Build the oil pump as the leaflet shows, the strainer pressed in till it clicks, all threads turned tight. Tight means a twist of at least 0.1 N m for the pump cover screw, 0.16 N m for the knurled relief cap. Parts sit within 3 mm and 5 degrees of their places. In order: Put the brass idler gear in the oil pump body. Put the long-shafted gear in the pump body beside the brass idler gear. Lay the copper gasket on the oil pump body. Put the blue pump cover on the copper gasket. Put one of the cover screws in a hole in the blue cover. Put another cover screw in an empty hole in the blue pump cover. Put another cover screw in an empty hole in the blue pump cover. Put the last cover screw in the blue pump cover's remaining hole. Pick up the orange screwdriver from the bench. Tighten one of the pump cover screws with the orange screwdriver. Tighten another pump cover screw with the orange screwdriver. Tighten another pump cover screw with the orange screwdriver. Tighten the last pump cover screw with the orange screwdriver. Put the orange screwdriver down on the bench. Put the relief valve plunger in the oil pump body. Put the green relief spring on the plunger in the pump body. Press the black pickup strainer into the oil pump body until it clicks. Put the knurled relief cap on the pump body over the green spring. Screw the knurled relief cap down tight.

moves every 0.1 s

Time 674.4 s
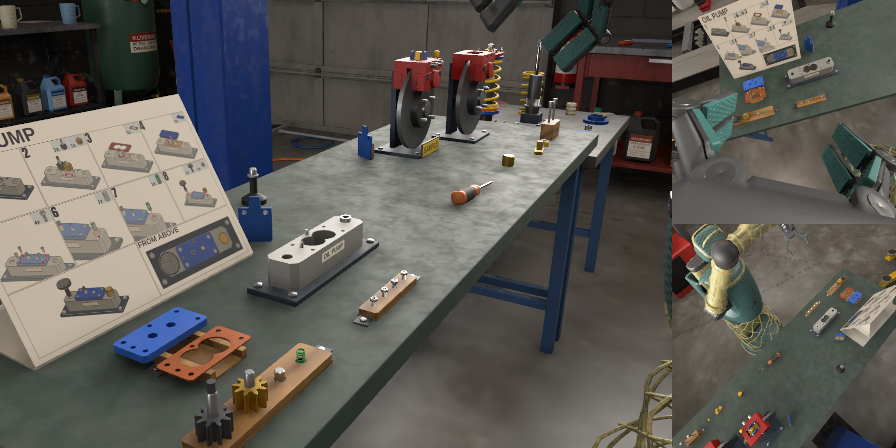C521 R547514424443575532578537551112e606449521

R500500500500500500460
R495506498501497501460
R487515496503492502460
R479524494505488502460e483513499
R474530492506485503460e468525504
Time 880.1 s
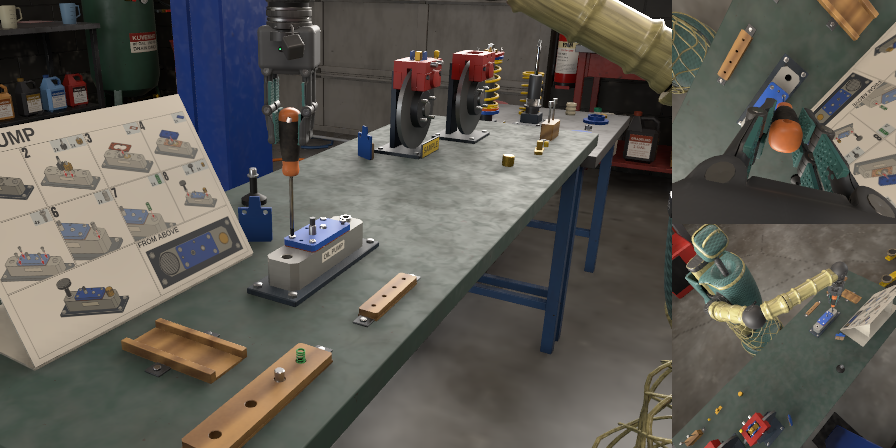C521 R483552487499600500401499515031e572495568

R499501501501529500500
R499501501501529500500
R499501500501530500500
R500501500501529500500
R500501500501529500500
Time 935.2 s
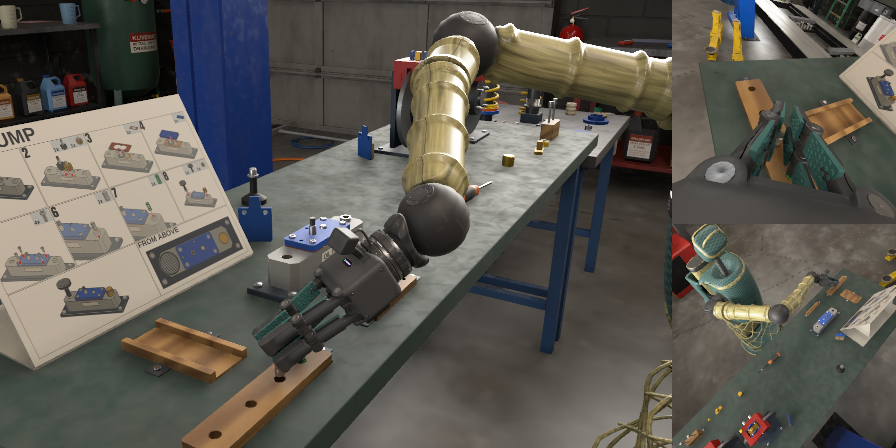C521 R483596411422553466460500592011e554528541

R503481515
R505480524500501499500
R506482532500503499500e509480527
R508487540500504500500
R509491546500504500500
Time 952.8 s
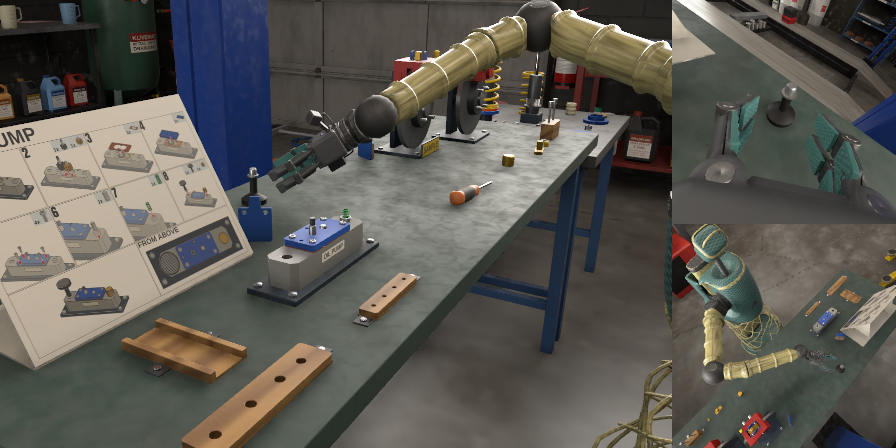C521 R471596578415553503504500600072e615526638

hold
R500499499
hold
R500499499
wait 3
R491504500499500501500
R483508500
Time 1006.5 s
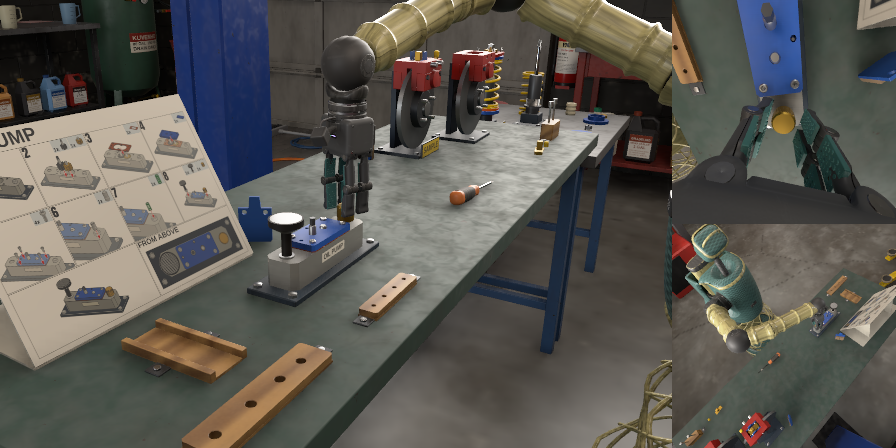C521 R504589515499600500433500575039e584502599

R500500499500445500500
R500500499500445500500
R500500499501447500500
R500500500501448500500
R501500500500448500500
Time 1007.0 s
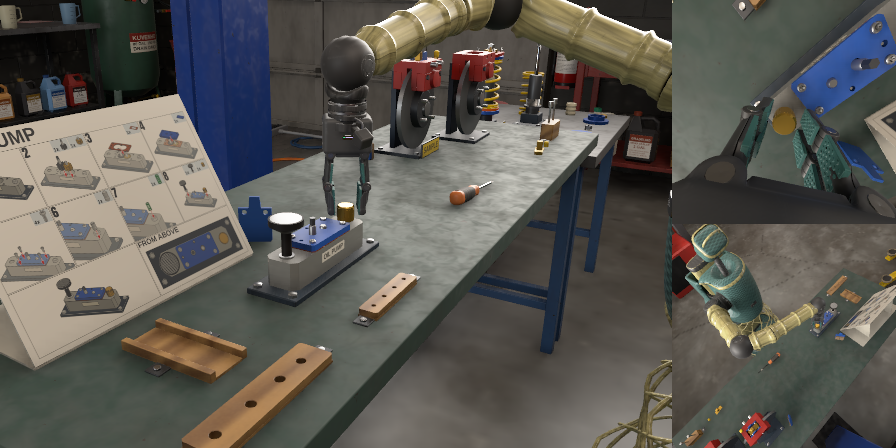C521 R504589514500600500401500485039e583511603

R500500500500448500500
R500500500500448500500
R500500499500448500500
R500500499500448500500
R501501499500448500500
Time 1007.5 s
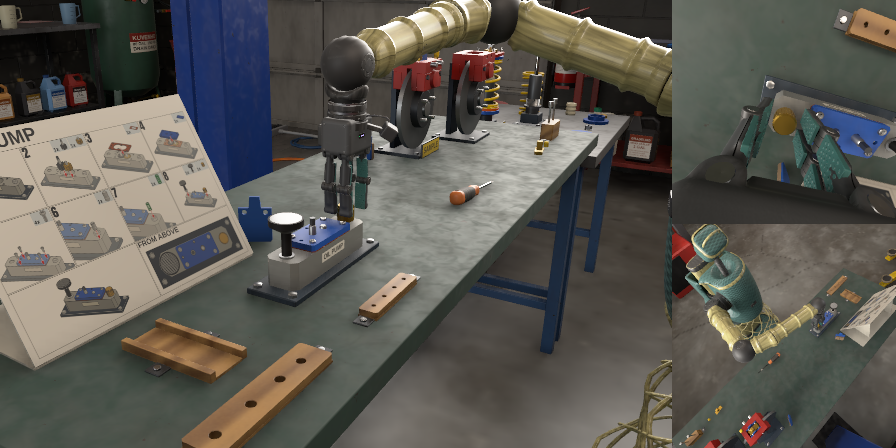C521 R504589515500600500457500410039e582519606

R500500499500448500500
R500500500501448500500
R500500500500448500500
R500500499500448500500
R500500500500460500500
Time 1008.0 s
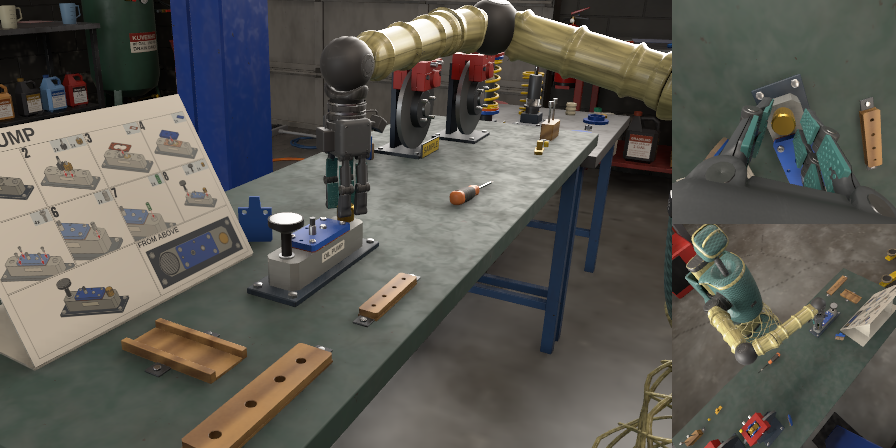C521 R504589514500600500548500412039e581524607

R500500500500480500500
R500499500
hold
hold
R500500500500500500479
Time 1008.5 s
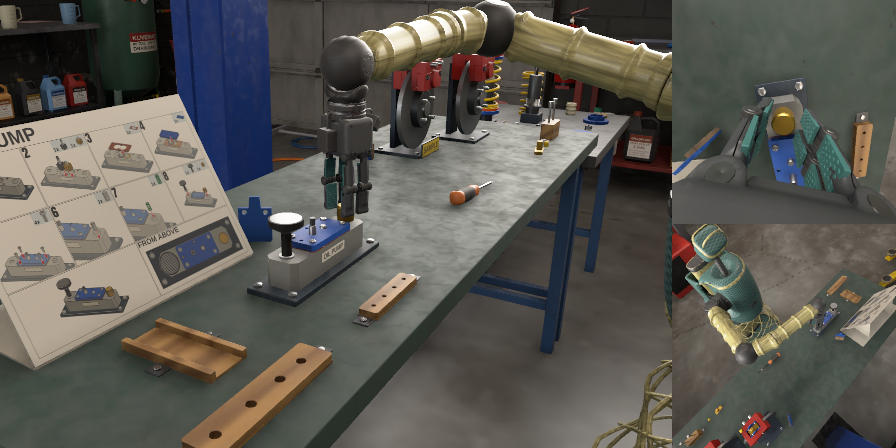C521 R504589514500600500556500417039e580525607

hold
hold
R501500499
hold
hold
R501500499500512500500
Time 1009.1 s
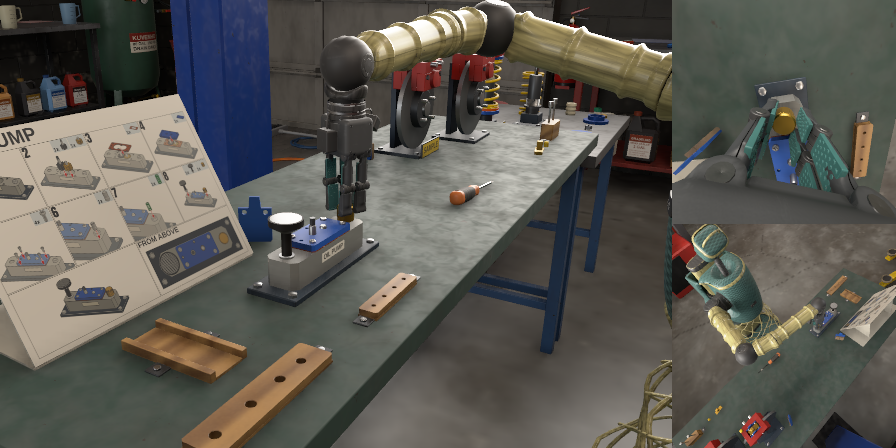C521 R504589515500600500556500417027e581525607

R501500499500532500500e501496500
R501500500500547500500
R501500500500552500500
R501500500500553500500
R501500500500553500500
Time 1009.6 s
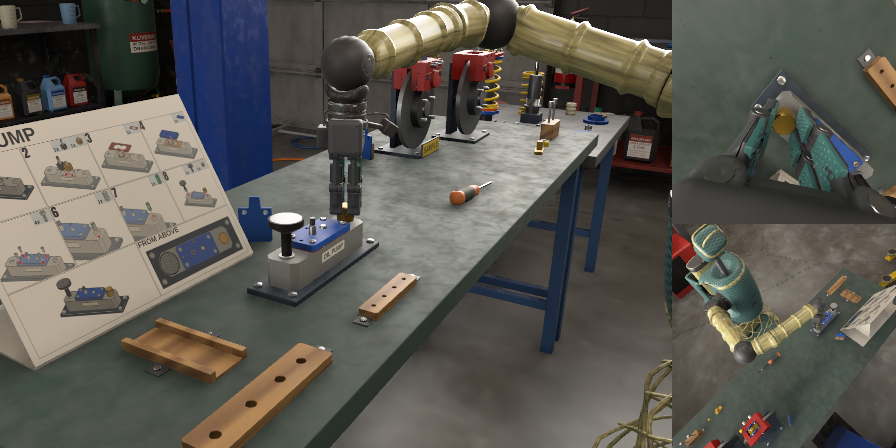C521 R504589514499600500491500400027e581521606

R501500500500553499500
R501500500500553499500e501490497
R501500500500552500500
R501500500500553500500
R501500500500553499500
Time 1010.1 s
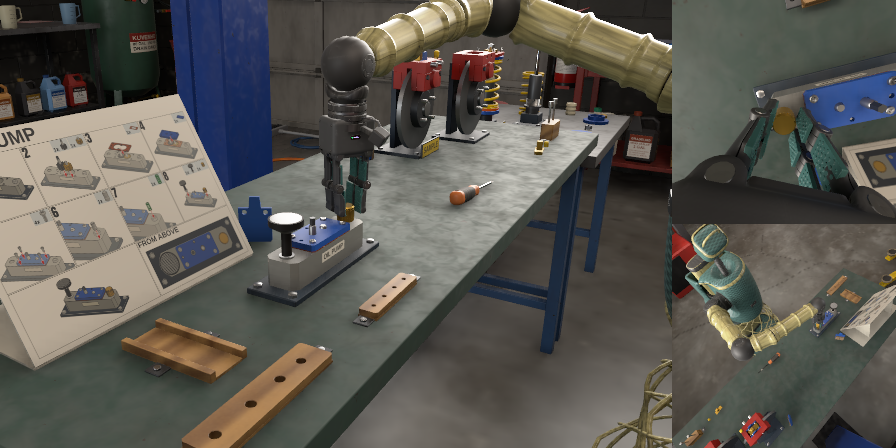C521 R504589514499600500409499460027e582514604

R501500500500553499500
R501500500500553500500
R501499500500554500500
R501499501500555499500
R501499501500555499500
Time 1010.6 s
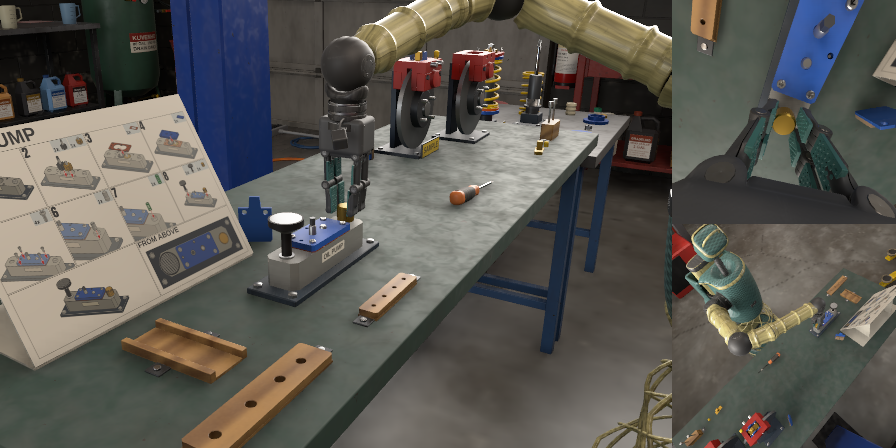C521 R504590514499600500416499554027e583505601

R501499501500555500500
R501499500500555500500
R500499500500556500500
R500499501500556499500
R500499501500555500500
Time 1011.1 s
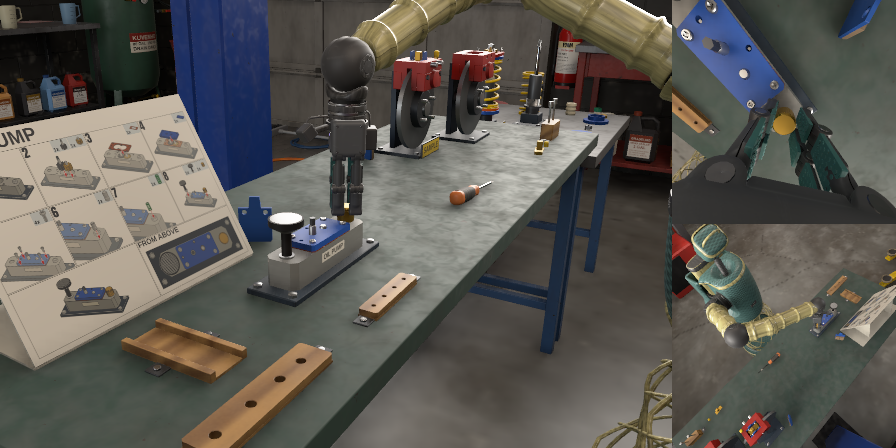C521 R504590514499600500491500600027e585495595

R500499501500555500500
R500498501500555500500
R500498501500556500500
R500498501500555500500
R500498501500555500500
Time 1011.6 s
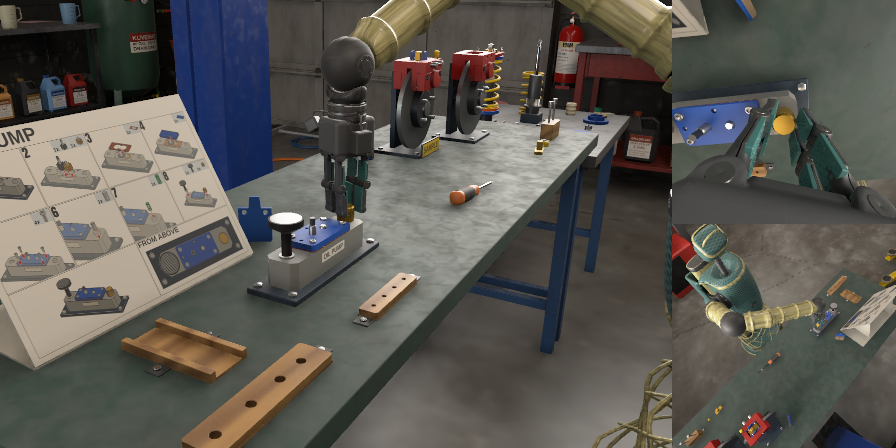C521 R504590514500600500585500552027e587483586

R500498501500555500500
R500498501500556500500
R500497501501553500512
R499497501501535500500
hold
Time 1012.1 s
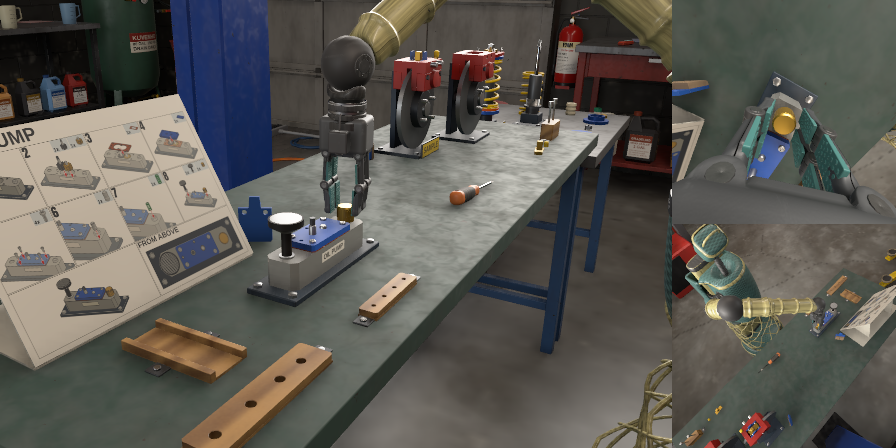C521 R504590514500600500595500468035e590472574

hold
R500501500500498500500
R501500499500480500500
R501500499500459500500
R500501501501448500500
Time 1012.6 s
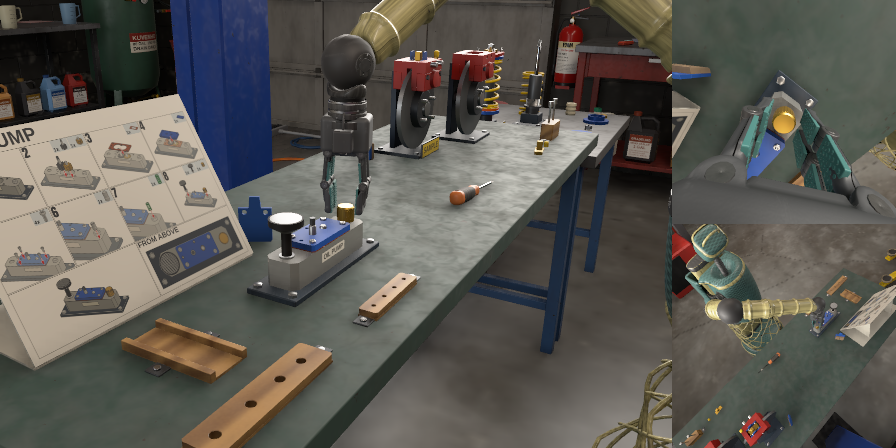C521 R504589514500600500600500493039e589476578

R500501500501445500500
R500500499500445500500
R500500500500446500500
R500501501500446500500
R501501499500445500500
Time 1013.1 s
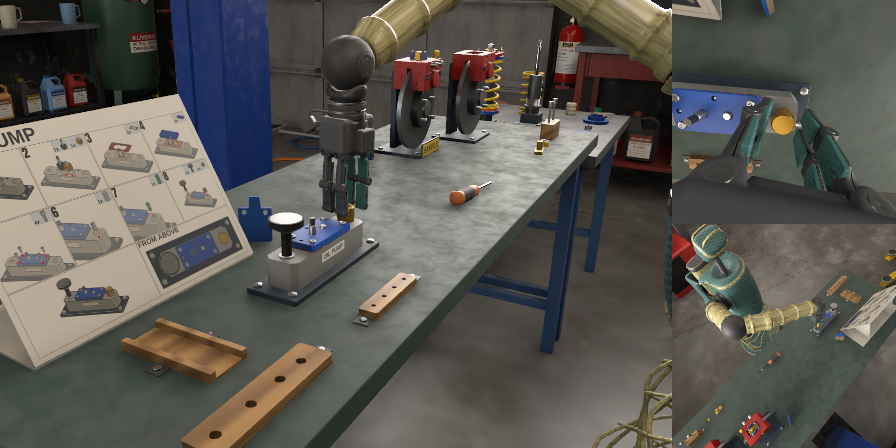C521 R504589515499600500567500574039e586489591

R501500499500445500500
R500500499500446500500
R500500500500446500500
R500501499501446500500
R500500500501445500500
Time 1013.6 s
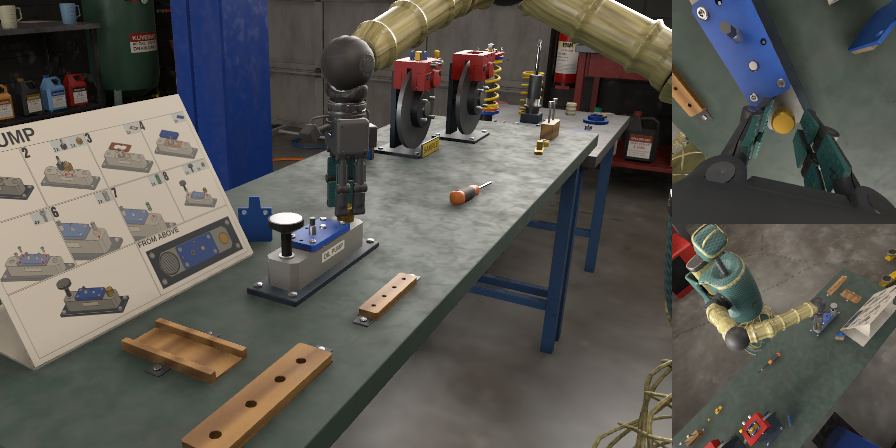C521 R504589514500600500463500593039e584500598

R501500500500445500500
R501500500500447500500
R500501499500448500500
R500500499500448500500
R500500499500448500500
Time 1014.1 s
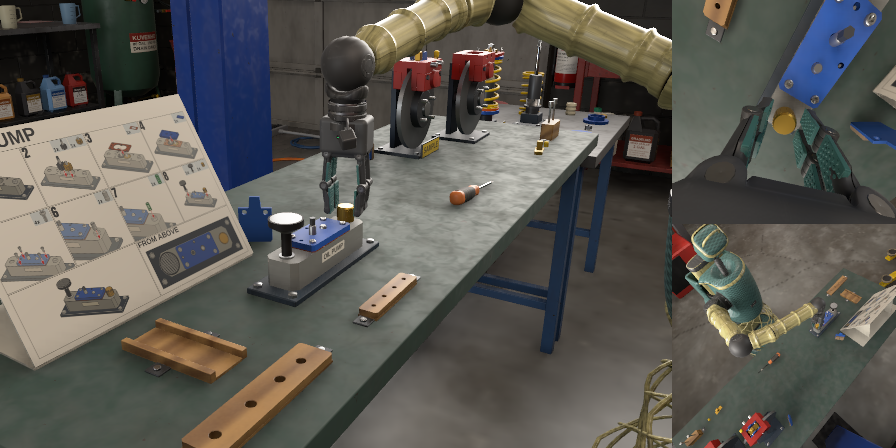C521 R504589514499600500402499519039e583509603

R501500500500448500500
R500500500500448500500
R500500499500448500500
R500500499500448500500
R500500499500448500500
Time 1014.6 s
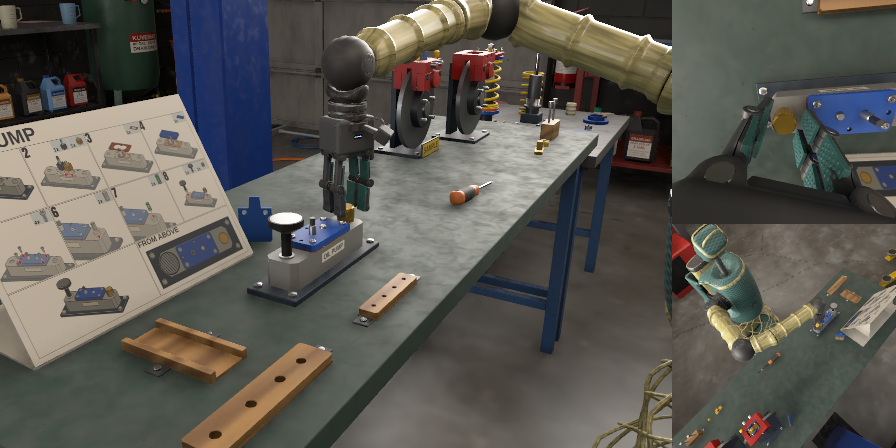C521 R504589514500600500428499430039e582517605

R500500500501448500500
R500500500500448500500
R500500500500448500500
R500500500500448500500
R500500499500448501500e499512503
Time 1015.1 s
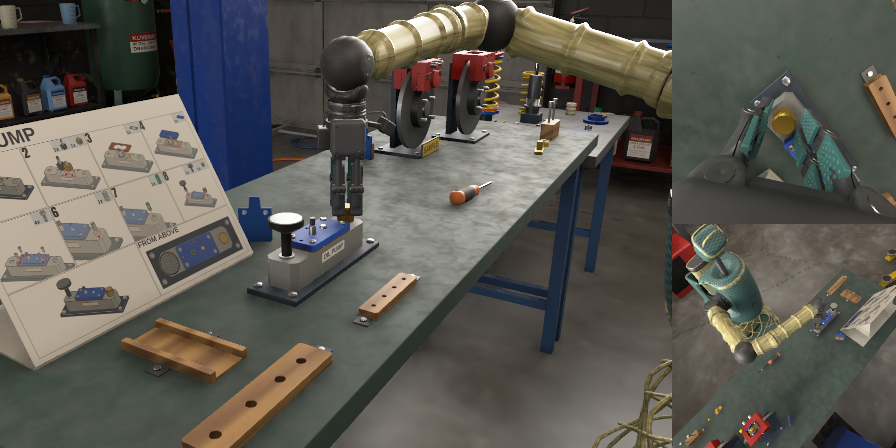C521 R504589515500600500517500401039e581523607

R501500499500455501500
R500500500500474500500
R500499500500491500500
hold
R500500500
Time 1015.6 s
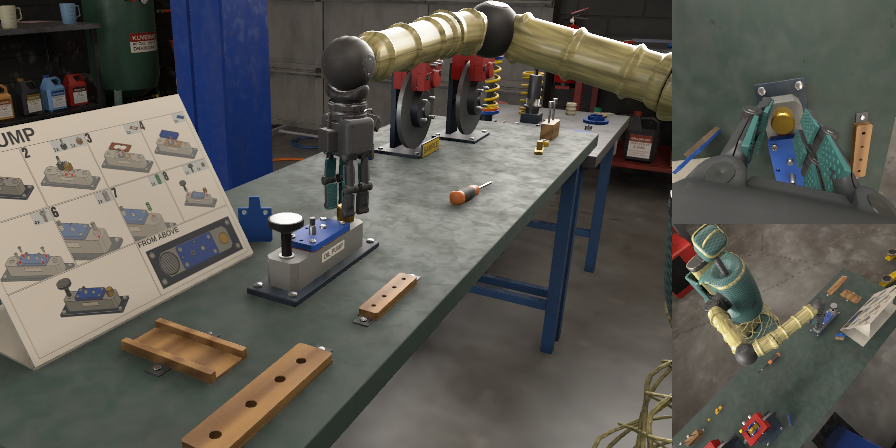C521 R504589514499600500557500418039e581526607

R500500500500501500479
hold
hold
hold
R501500499500506500500
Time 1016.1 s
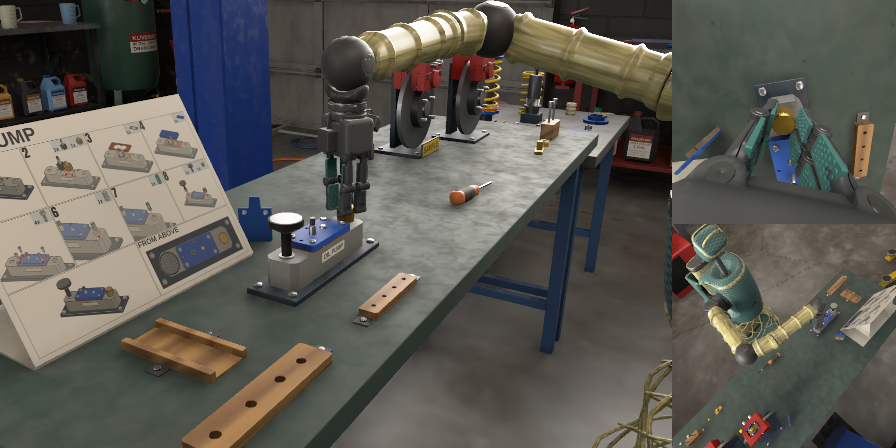C521 R504589515499600500556500417027e581526607

R501500499500525500500
R500500499500543499500e500494498
R500500499500551499500
R500500500500552500500
R500500500500552500500
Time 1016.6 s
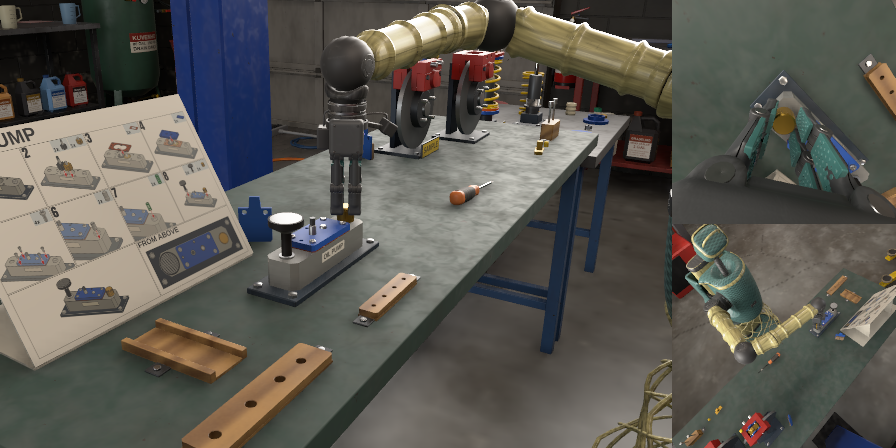C521 R504589514499600500487500401027e581522606

R500500500500552500500
R500500500500552500500
R500500500500552500500
R500500500500552500500e502490497
R500500500500552500500
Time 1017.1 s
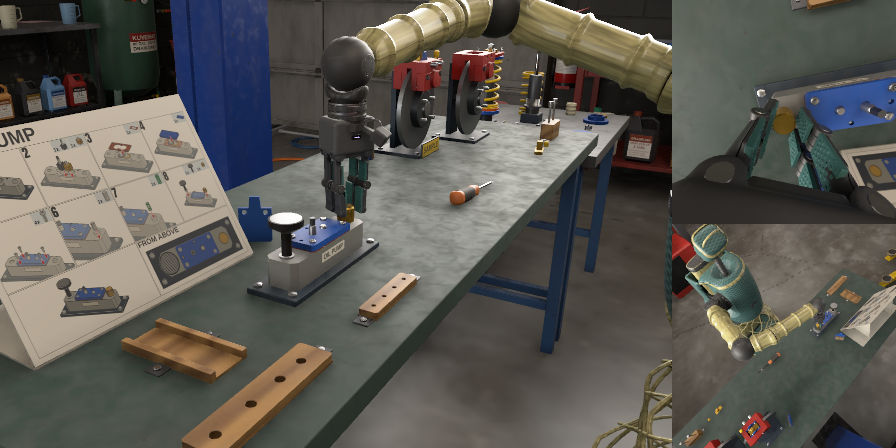C521 R504589514499600500411500454027e582515604

R500499500500551500500
R501499501500551500500
R501499501500552500500
R501499501500552500500
R501499501500552500500
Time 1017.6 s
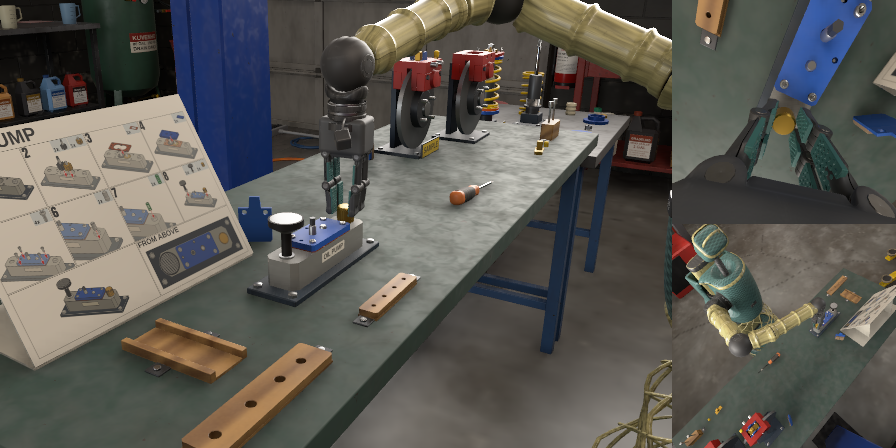C521 R504590514499600500412499547027e583507602

R501499501500552500500
R501499501500552499500
R501499501500552499500
R501499501500552499500
R501499501500552500500
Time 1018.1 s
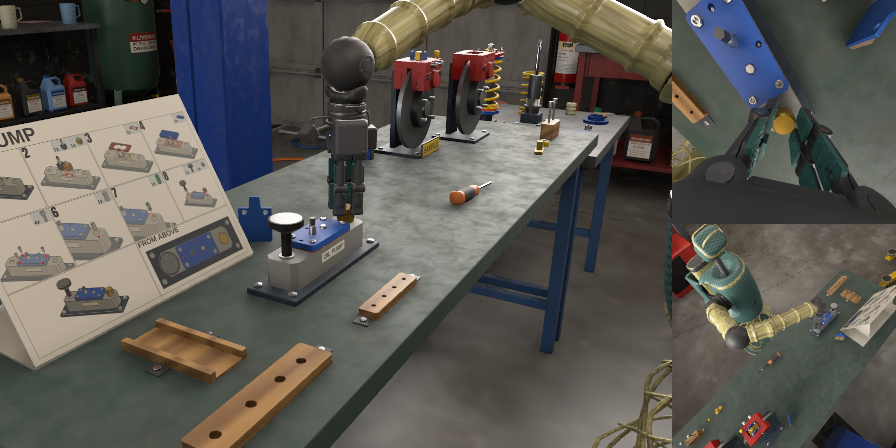C521 R504590514499600500479500598027e585498597

R501499501500551500500
R501498501500549500500
R501498501500540499500
R500498501500532499500
R500498501500528500500
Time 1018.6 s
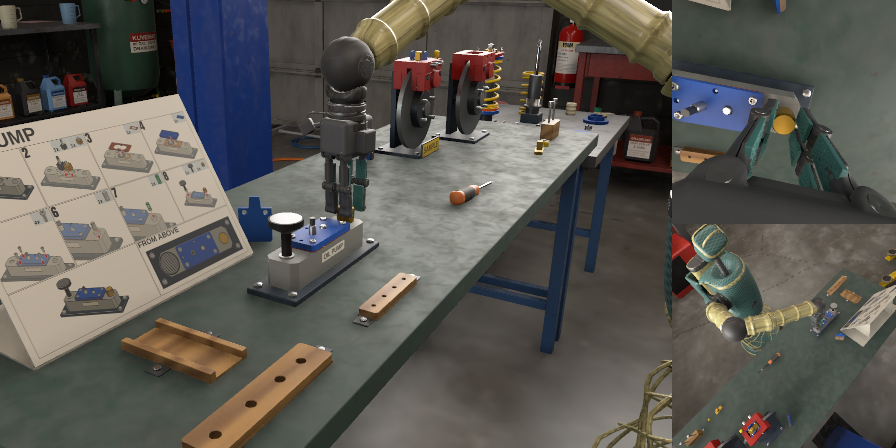C521 R504590514500600499563501578027e587489590

R500498501501528500500
R500498501501528500500
R500498501500528500500
R500498501500527500500
R500497501500527500500
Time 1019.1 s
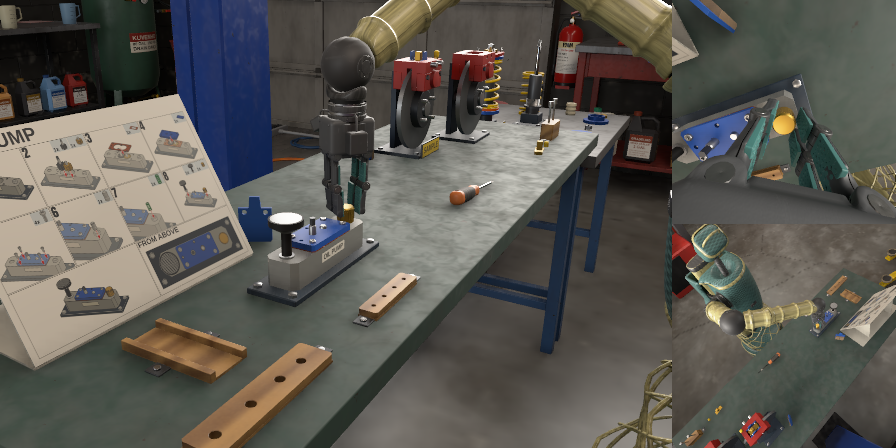C521 R504590514500600499591501541027e588482585

R500497501500528500500
R500497501501526500500
R500500500500499500500
hold
hold
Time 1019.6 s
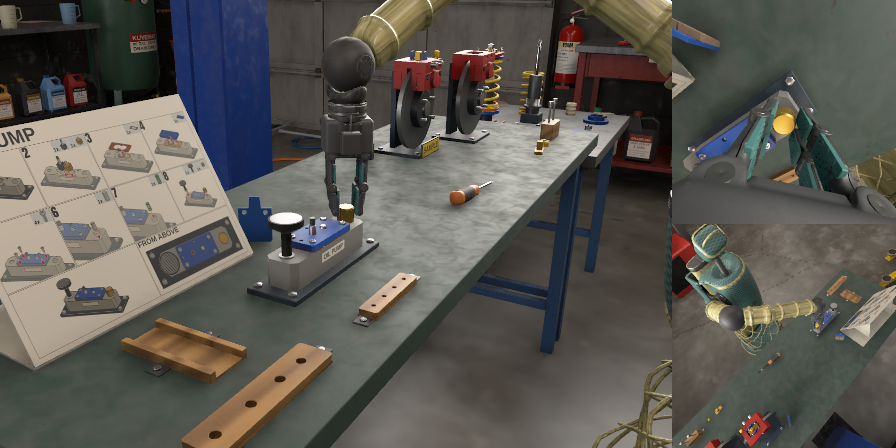C521 R504590514500600499599500516027e588480583

hold
hold
R500500500500507500500
R500500500500514500500
R500499500500518500500
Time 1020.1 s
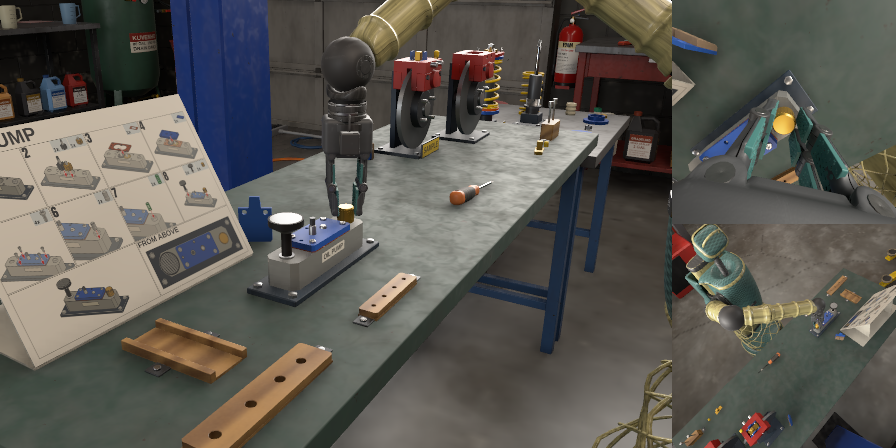C521 R504590514500600499600500507027e589479581

R500499500500518500500
R500499500500512500500
hold
R500499500500502500500
hold
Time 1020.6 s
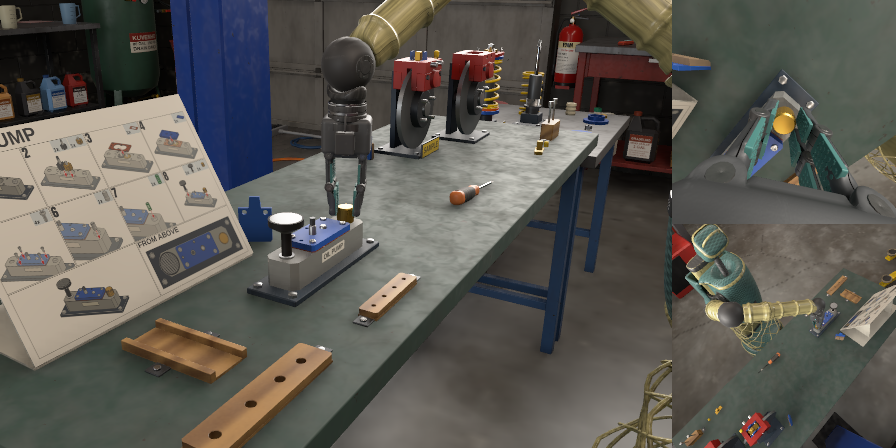C521 R504590514500600499600500490027e589477579

R500499500500501500523
hold
hold
R500500500
hold
hold
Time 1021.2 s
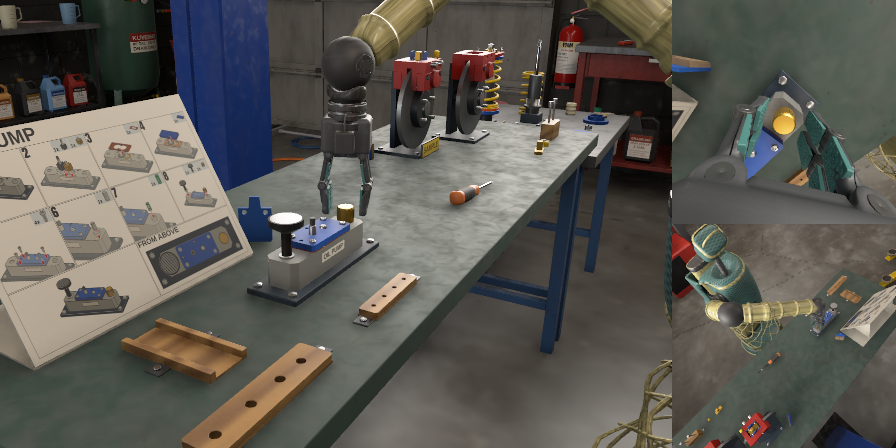C521 R504590514500600499599500490050e589477579

R505492500500500500540
R510482500
R516470501
R520464501
R521461501
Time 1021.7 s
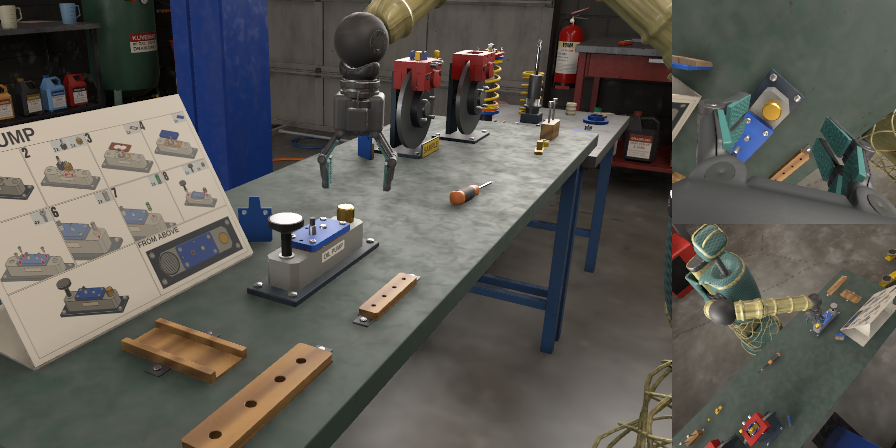C521 R510579515499600499599501490090e597470581

R521460501
R520461502
R519465502
R515473501
R510482500
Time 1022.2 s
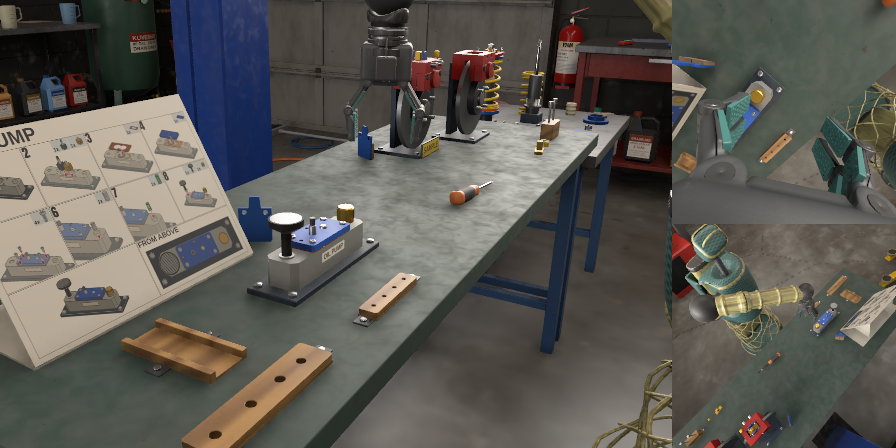C521 R520560516499600499599501490090e610460585

R505491500
hold
hold
hold
hold
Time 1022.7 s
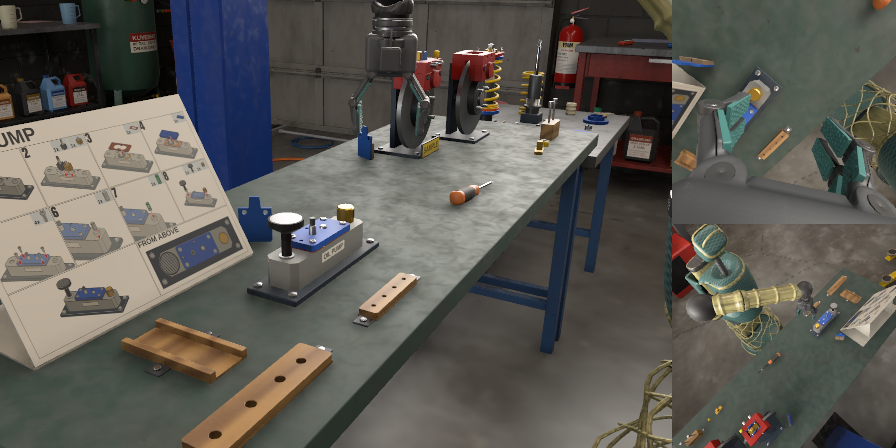C521 R521558516499600499599500490090e611459586

hold
hold
hold
hold
hold
